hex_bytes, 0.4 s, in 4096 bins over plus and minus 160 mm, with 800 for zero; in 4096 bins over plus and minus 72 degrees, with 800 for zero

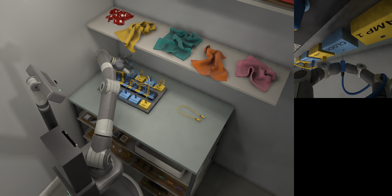R -104 1304 1470, 75 63 22, -23 -7 97, 5, tips 0 -16 157, 30 125 156, 0 13 161, -30 125 156. Base. Camera 1381, 0 74 67, 100 0 0

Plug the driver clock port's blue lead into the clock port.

81980882680E7EF80FFFF800800800800800800800800800800800800800800800
